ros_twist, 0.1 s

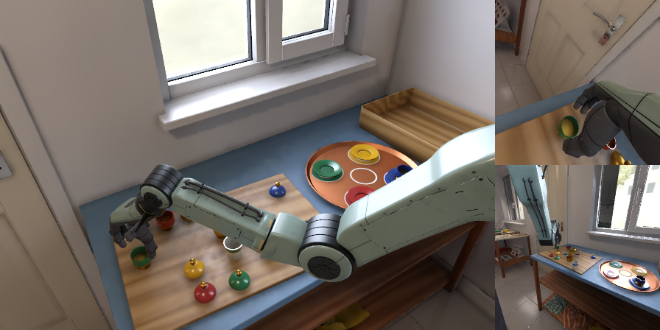R 648 433 845, 0 0 -100, 90 44 0, 68, tips 19 13 149, 31 100 151, 8 100 150, -13 48 80. Base. Camera -27 502 1543, 69 -41 -60, -54 -84 -4

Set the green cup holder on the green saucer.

twist: {linear: {x: 0.001, y: 0.000, z: -0.027}, angular: {x: 0.00, y: 0.00, z: 0.00}}
gripper: {position: 0.067}
thumb: {thumb_x: 0.000, thumb_y: 0.015, thumb_z: 0.000}
index: {index_x: 0.000, index_y: -0.016, index_z: 0.000}
middle: {middle_x: 0.000, middle_y: -0.016, middle_z: 0.000}
ring: {ring_x: 0.000, ring_y: 0.000, ring_z: 0.000}
cmd_vel: {linear: {x: 0.000, y: 0.000}, angular: {z: 0.00}}
